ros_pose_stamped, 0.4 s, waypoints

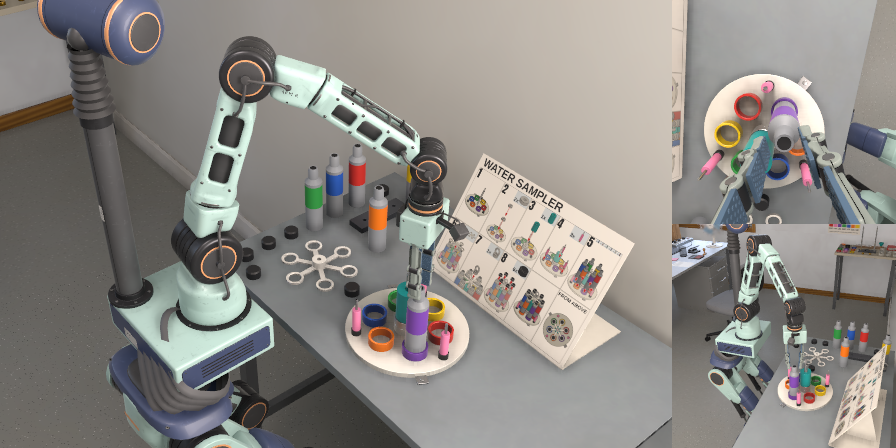R 356 -245 205, 1 0 -100, -93 -36 0, 37. Base. Camera -561 -1100 1264, 51 62 -59, 77 -64 0
pose: {position: {x: 0.3560, y: -0.2453, z: 0.2053}, orientation: {x: -0.825, y: 0.565, z: -0.003, w: 0.000}}
gripper: {position: 0.0370}
base: {forward: 0.0000, left: 0.0000, turn_left: 0.000}

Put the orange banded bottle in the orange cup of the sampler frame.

pose: {position: {x: 0.3773, y: -0.2076, z: 0.2453}, orientation: {x: -0.825, y: 0.565, z: 0.001, w: 0.001}}
gripper: {position: 0.0490}
base: {forward: 0.0000, left: -0.0001, turn_left: 0.000}
